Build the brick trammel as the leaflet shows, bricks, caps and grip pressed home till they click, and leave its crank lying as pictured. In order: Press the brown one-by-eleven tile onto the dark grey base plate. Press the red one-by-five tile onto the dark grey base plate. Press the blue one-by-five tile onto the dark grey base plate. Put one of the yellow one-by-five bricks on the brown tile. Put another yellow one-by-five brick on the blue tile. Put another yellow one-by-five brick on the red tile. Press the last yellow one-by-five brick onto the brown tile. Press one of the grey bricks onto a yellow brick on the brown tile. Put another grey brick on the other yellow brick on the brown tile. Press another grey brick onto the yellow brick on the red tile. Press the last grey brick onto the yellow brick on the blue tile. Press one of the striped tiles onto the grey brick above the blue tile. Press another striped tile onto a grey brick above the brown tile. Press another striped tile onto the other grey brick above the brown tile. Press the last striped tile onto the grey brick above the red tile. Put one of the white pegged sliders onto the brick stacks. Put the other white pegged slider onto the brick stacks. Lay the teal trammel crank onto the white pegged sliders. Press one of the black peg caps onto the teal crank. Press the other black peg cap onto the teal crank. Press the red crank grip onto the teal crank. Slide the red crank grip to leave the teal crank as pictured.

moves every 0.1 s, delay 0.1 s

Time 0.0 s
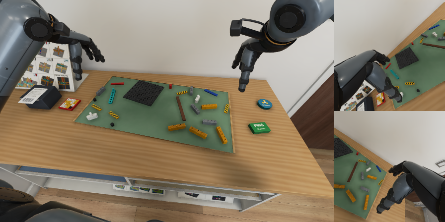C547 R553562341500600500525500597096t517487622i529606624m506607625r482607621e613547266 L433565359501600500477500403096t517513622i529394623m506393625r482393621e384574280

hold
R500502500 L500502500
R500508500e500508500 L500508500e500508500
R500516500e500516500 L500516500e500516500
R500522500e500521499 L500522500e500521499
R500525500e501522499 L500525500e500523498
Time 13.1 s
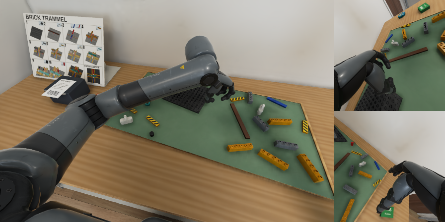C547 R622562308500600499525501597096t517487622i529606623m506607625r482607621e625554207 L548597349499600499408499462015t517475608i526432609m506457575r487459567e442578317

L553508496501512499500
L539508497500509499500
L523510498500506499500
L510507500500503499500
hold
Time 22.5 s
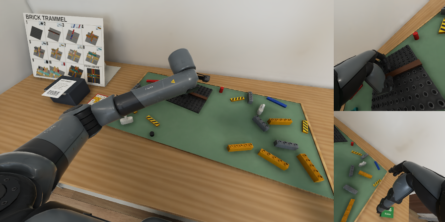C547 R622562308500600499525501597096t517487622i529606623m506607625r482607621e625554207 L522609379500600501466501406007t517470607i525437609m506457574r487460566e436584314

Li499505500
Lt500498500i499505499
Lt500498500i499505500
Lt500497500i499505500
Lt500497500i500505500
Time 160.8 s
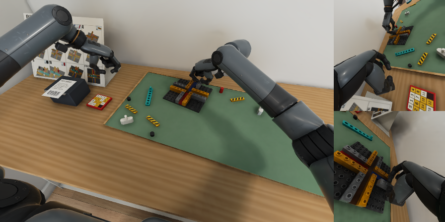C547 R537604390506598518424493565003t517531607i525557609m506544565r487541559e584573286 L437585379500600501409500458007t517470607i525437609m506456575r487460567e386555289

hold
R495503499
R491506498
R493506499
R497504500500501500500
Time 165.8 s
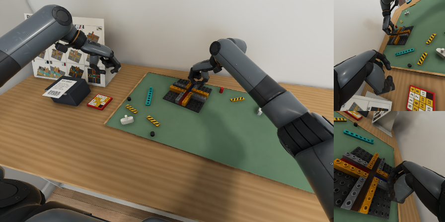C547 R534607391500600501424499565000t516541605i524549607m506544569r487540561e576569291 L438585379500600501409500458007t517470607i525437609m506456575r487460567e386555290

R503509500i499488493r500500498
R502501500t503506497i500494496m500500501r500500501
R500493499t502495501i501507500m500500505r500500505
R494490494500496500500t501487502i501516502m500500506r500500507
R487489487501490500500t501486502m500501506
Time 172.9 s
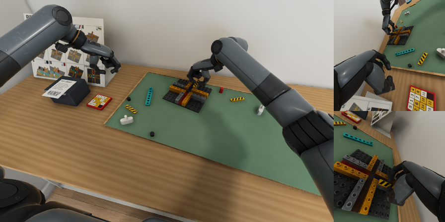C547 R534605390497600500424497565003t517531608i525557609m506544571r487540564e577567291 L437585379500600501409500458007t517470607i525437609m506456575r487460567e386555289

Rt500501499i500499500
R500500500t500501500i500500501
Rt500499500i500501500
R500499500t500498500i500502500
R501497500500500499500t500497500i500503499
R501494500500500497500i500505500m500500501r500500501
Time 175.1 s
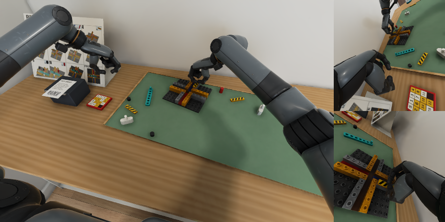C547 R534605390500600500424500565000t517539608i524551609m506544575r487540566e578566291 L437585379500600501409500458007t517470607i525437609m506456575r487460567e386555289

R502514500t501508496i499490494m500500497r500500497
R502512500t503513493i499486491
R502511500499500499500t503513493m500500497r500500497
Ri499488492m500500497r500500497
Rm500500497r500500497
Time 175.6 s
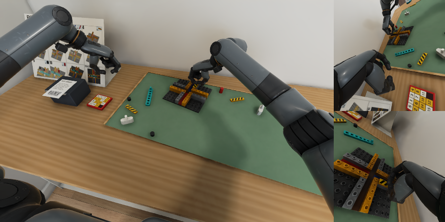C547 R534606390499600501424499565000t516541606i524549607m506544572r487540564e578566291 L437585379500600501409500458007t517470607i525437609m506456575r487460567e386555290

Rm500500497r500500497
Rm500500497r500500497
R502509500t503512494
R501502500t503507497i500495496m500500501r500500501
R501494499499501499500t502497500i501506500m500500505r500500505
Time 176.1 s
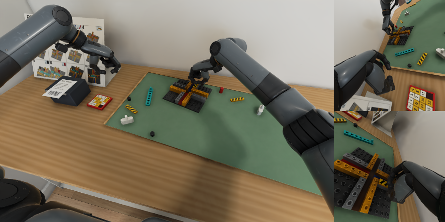C547 R534606390500600501424499565000t516541605i524548607m506544567r487540559e578566291 L437585379500600501409500458007t517470607i525437609m506456575r487460567e386555290

R508490496500505500500t501489502i501514502m500500506r500499506
R517490491500510500500t501489502i501513502m500500506r500500506
R533494484500517500500
R547497478500524500500
R556499474500528500500
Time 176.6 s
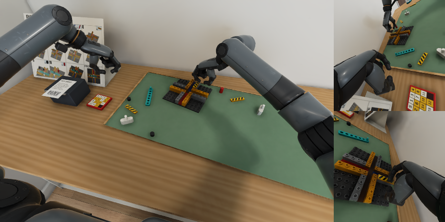C547 R542603386500600500435500576005t517531607i525562609m506543574r487540566e588568286 L437585379500600501409500458007t517470607i525437609m506456575r487460567e386555289

R558500472500530500500
R555502473499529500500e535504463
R549505476499527500500e527502467
R535509484499520500500
R521511490499512500500
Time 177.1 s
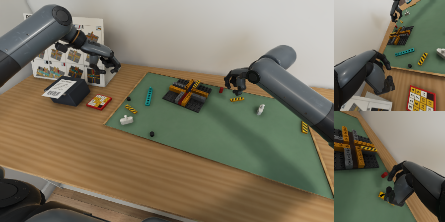C547 R572603372500600500484500599007t517530608i525563609m506543575r487540567e609573265 L437585379500600501409500458007t517470607i525437609m506456575r487460567e386555289

R508507496500506500500
R502502499
hold
R500500500
R500501500t500498500i500502500
R501507501
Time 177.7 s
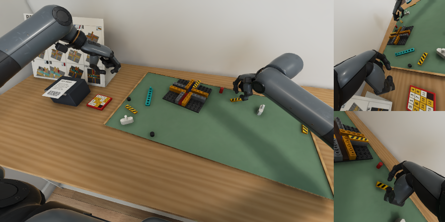C547 R578606369500600500496500600007t517530608i525563609m506543575r487540567e611574261 L437585379500600501409500458007t517470607i525437609m506456575r487460567e386555289

R501513502
R501514502500499500500
R500512501
R500508500
R500506500
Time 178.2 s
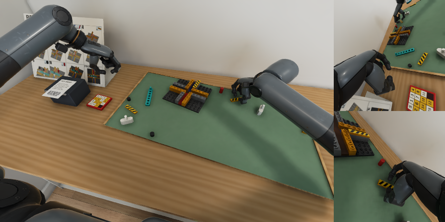C547 R578612370500600500495500600009t517528608i526565609m506543575r487540567e611576261 L437585379500600501409500458007t517470607i525437609m506456575r487460567e386555289

hold
hold
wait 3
R500499500t500505500i499495500
R500498500
Ri499495500
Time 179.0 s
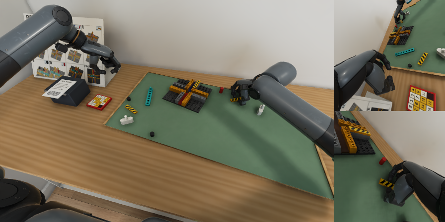C547 R578613370500600500495500600008t517529608i525564609m506543575r487540567e610577261 L437585379500600501409500458007t517470607i525437609m506456575r487460567e386555289

Ri499495500
Rt500496500i500499500
Rt500498499i500499499m500500499r500500499
R500500499m500500498r500500498
R500499500t500502499i500498499m500500497
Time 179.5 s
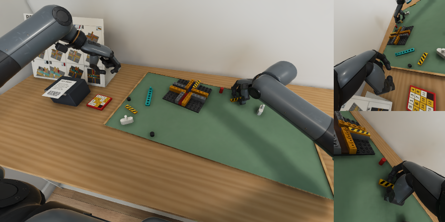C547 R578613370500600500495500600004t517530608i525559609m506544575r487540567e610577261 L437585379500600501409500458007t517470607i525437609m506456575r487460567e386555289

R500497500r500501498
R500496500t500505501i500496501m500500502r500500502
R500497500t500501500i500499500r500500502
Rm500500501r500500501
Rm500500498r500500498
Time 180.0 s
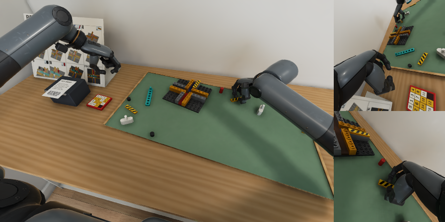C547 R578612370500600500495500600002t517532608i525557610m506543574r487540566e611576261 L437585379500600501409500458007t517470607i525437609m506456575r487460567e386555289

R500495500t500501500i500499500m500500499r500500499
R500487500t500500501i500500501
R500485500t500499501i500501501m500500501r500500501
R500489500500499500500t500498500i500503500
R500495500t500496500i500507500m500500501r500500501
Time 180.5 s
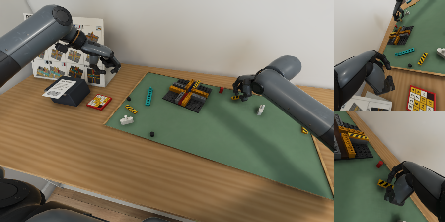C547 R578608370500600500495500600003t517531608i525557610m506543573r487540565e611575262 L437585379500600501409500458007t517470607i525437609m506456575r487460567e386555289

R501498500t500498499i500505499
Rt501500500r500500501
Rt500501500
Rt500499500i500502500
R499504499
R499510499500501500500
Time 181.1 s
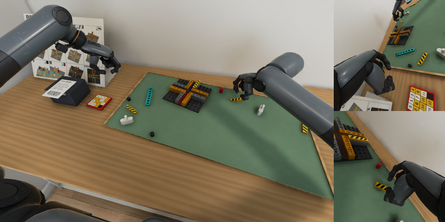C547 R578606370500600500494500600008t517529608i525563609m506543574r487540567e611574262 L437585379500600501409500458007t517470607i525437609m506456575r487460567e386555289

R499513499
R499512499
R499508499
R500506499
R500504499
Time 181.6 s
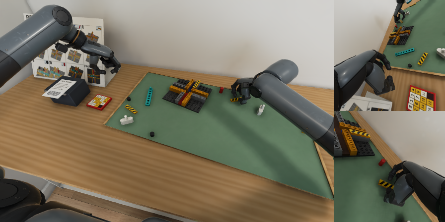C547 R578612369500600500495500600010t517528608i526565609m506543574r487540567e611577261 L437585379500600501409500458007t517470607i525437609m506456575r487460567e386555289

hold
R500500500
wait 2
R500500500
R501501501
R501502501
R501502501
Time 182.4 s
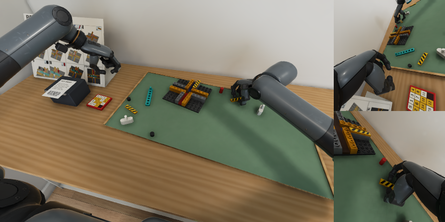C547 R578613369500600500495500600010t517528608i526565609m506543574r487540567e610577261 L437585379500600501409500458007t517470607i525437609m506456575r487460567e386555289

R501502501
R501502501
R500500500
hold
hold
hold
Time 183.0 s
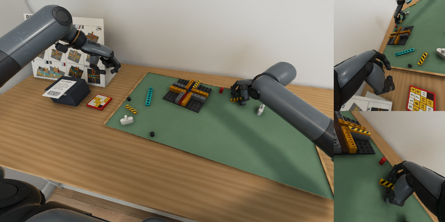C547 R578614370500600500495500600010t517528607i526565609m506543574r487540567e610577261 L437585379500600501409500458007t517470607i525437609m506456575r487460567e386555289

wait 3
R500498499500501500500t500502500i500498500
R501497499t500505500i499495500
hold
R500499500i499495500
Ri499495500
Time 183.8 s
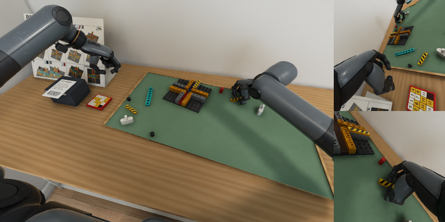C547 R579613370500600500496500600003t517532607i525560609m506543574r487540567e610577261 L437585379500600501409500458007t517470607i525437609m506456575r487460567e386555289

Ri499495500
R500499500t500498499i500499499
R500499500t501499499m500500499r500500499
R500498500t501502499i500498499m500500498r500500498
R500497500r500500497
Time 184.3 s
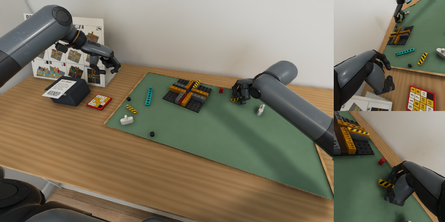C547 R578612370500600500496500600003t517531607i525557609m506543574r487540566e610577261 L437585379500600501409500458007t517470607i525437609m506456575r487460567e386555289

R500494500m500500498
R500491500
R500489500
R500489500m500500499
R499493500
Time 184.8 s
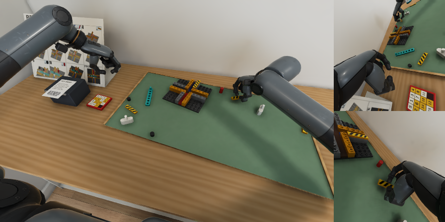C547 R579608370500600500496500600002t517531607i525557609m506544572r487540564e611576261 L437585379500600501409500458007t517470607i525437609m506456575r487460567e386555289

hold
hold
hold
R497492499500502500500
R491484499500506500500
R472484499501514500500
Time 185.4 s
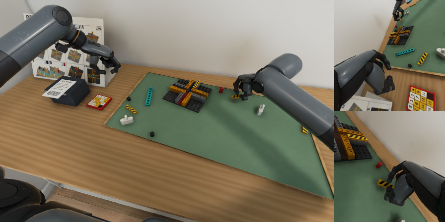C547 R578606369500600500497500600002t517531608i525557609m506544571r487540564e611575262 L437585379500600501409500458007t517470607i525437609m506456575r487460567e386555289

R453490498501522500500
R440495498501528500500
R436499498501530499500
R438501498501529499500
R444502498501526500500e452500533
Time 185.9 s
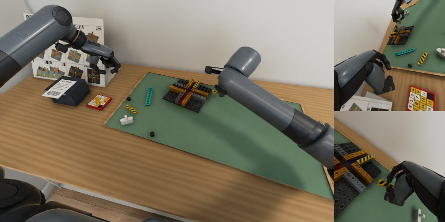C547 R553601369500600502539498592002t517531608i525557609m506544571r487540564e597578275 L437585379500600501409500458007t517470607i525437609m506456575r487460567e386555289

R459505498500519500500
R475506499500512499500
R489504499500506500500
hold
hold
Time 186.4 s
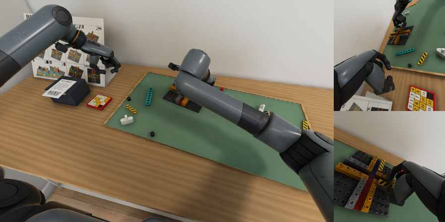C547 R533603368502600503566497575002t517531608i525557609m506544571r487540564e580578286 L437585379500600501409500458007t517470607i525437609m506456575r487460567e386555289

R500500500
R500501501
R502502501501499500500
R505504501501499501500
R504504500
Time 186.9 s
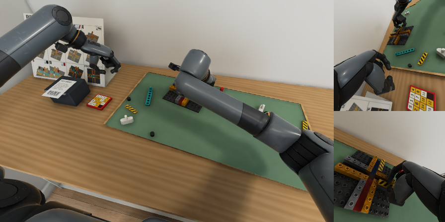C547 R533603368501600503565497576002t517531608i525557609m506544571r487540564e580578286 L437585379500600501409500458007t517470607i525437609m506456575r487460567e386555289

R502502500
R500502500
R500503500
hold
hold
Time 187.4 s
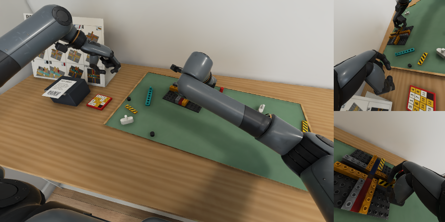C547 R534605369500600504565497576002t517531607i525557609m506544571r487540564e581579285 L437585379500600501409500458007t517470607i525437609m506456575r487460567e386555289

hold
R500500500t500501500
Rt500501500i500500501
Rt500499500i500501500
R500499500t500498500i500502500
R500497500499500500500t500497500i500504500
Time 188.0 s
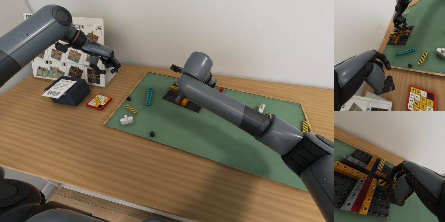C547 R534605368500600504565497576003t517531608i525557610m506544571r487540564e581579285 L437585379500600501409500458007t517470607i525437609m506456575r487460567e386555289

R500495499497500501500i500506500m500500502r500500502
Rt500499500m500500503
R500498500t500501500r500500502
Rm500500502
Ri500500499r500500501
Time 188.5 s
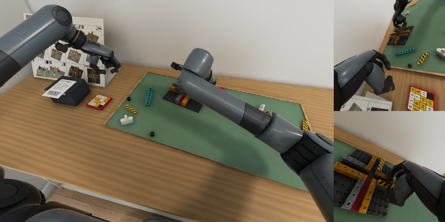C547 R534604368499600501565500576008t517529608i525563609m506543574r487540566e580579285 L437585379500600501409500458007t517470607i525437609m506456575r487460567e386555289

Rt500503500i500496499
Rt500505500i499495500
Rt500504500
Rt500503500i499495500
Rt500502500i499495500
Rt500502500i499495500
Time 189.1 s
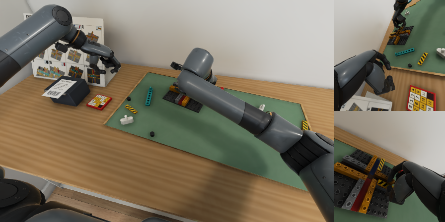C547 R534604368499600501565500576001t517534608i525558609m506543574r487540566e580579285 L437585379500600501409500458007t517470607i525437609m506456575r487460567e386555289

Rt500503500i499495500
Rt500504500i500495500
R500501500t500504500
R500505500t500504500
R501510499t500505500
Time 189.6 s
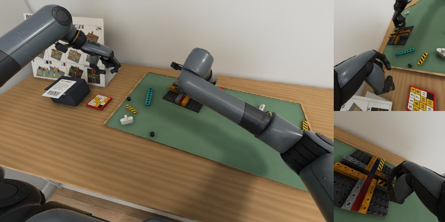C547 R534604368499600501565500576000t517538608i524551610m506543574r487540566e580579285 L437585379500600501409500458007t517470607i525437609m506456575r487460567e386555289

R501512499t501502499i500497498
R502515500t501506496i499492495m500500498r500500498
R502513500t502511493i499488491m500500497r500500497
Rt503514493i499486491
Rt503513494i499488492m500500497r500500497
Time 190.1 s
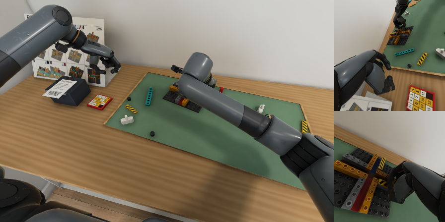C547 R535606369499600502565499576000t517540605i524549607m506543573r487540565e581580285 L437585379500600501409500458007t517470607i525437609m506456575r487460567e386555290

Rm500500497r500500497
Rm500500497
Rm500500497r500500497
R501510500i499488493 L501501501
R501502500t502507497i499494496m500500501r500501500 L505504497500497500500
R501494500499499499500t501497500i500505500m500500504r500500504 L510508491500492500500
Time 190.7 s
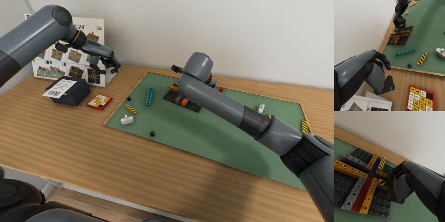C547 R535606369499600502565499576000t517540605i524549607m506544568r487540560e581580285 L438585379500600501409500458007t517470607i525437609m506456575r487460567e386555290

R505489499500496499500t501490502i501513502m500500506r500499506 L516512483500487500500
R512485496500492500500t501489502i501514502m500500506r500500506 L521516475500482500500
R527486491500486500500r500500504e533495484 L527521468500477501500
R540488487500480500500e546495473 L531524466500475500500
R549486485500475500500t500499500i500501500 L531521467500477499500
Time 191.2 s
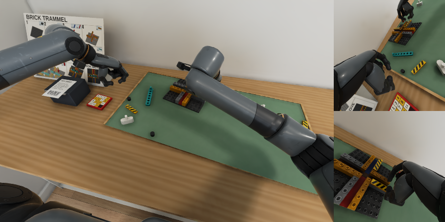C547 R541601367500600501555499584005t517531607i525562609m506543575r487540566e588578282 L447592368499600501425500434007t517470607i525437609m506456575r487460567e380546278

R553481484500473500500 L527517471500480499500
R554479483500472500500 L518513480500485499500
R552479484500472500500 L510510489500490499500
R549480485500474500500 L504506496500494500500
R544483487499477500500 L501502499500498500500
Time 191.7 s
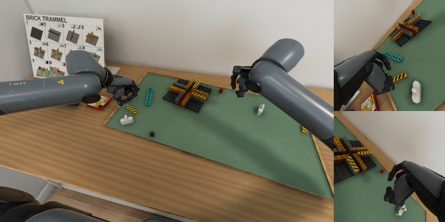C547 R572590357500600502502498600007t517530607i525563609m506543575r487540567e615572256 L459602354500600501451500413007t517470607i525437609m506456575r487460567e379543274

R532487490499483500500
R520492494500490500500
R510496498500495500500
hold
hold
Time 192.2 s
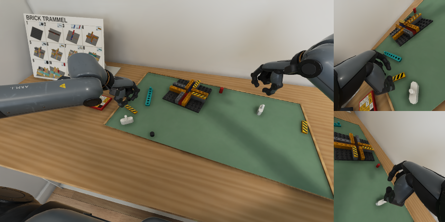C547 R584585353500600501479499598007t517530607i525563609m506543575r487540567e619569250 L459602354500600501451501413007t517470607i525437609m506456575r487460567e379543274

hold
hold
L500509501t500502500i500498500
L500517501
L500519501
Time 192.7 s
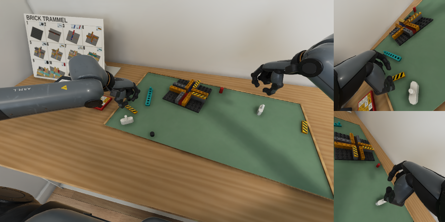C547 R584585353500600501480499598007t517530607i525563609m506543575r487540567e619569250 L459604355500600501451501413008t517471607i525437609m506456575r487460567e379545274

L500517501
L500515500
R500500499 L500512500
L500510500
L500507500
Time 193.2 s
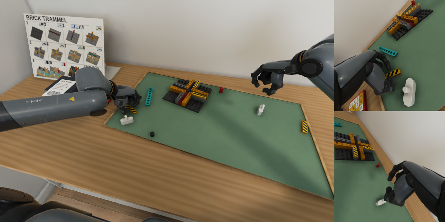C547 R584585353500600501480499598007t517530607i525563609m506543575r487540567e619569250 L459613355500600501451500413010t517472607i526435609m506456575r487460567e378552275

hold
hold
hold
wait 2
L500499500t500495500i500504500
L500498500
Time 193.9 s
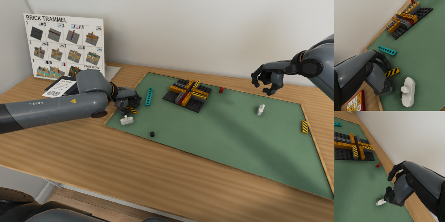C547 R584585353500600501480499598007t517530607i525563609m506543575r487540567e619569250 L459614355500600501451500413010t517472607i526435609m506456575r487460567e378553275

Li500505500
Li500505500
Li500504500
Lt500503500i500500499
Lt500502499i500500499m500500499r500499499
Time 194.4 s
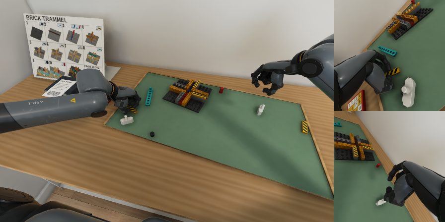C547 R584585353500600501480499598007t517530607i525563609m506543575r487540567e619569250 L460613355500600501451501413003t517468607i525441609m506456575r487460567e378553275

Lt500499499i500502499m500500498r500499498
Lt500498500m500500497
L500499499r500500498
L500498499r500500498
L500496500m500500499
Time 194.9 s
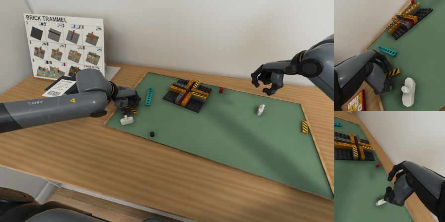C547 R584585353500600501480499598007t517530607i525563609m506543575r487540567e619569250 L459613355500600501451500413003t517469607i525442608m506456572r487459564e378552275

L500490500
L500482500i500502500
L500476500
L502474501500499500500t501498499
L514480510500498500500
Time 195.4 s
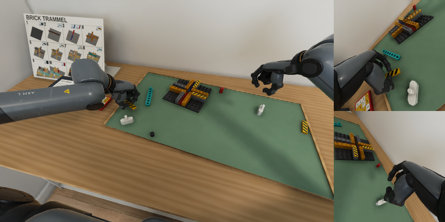C547 R584585353500600501480499598007t517530607i525563609m506543575r487540567e619569250 L460604355500600501451501413003t517469608i525443609m506456571r487459563e378547275

L529489521500497500500
L541495530499497501500t500498499
L549498534499496501500
L553499534500495500500
L552500533501495500500
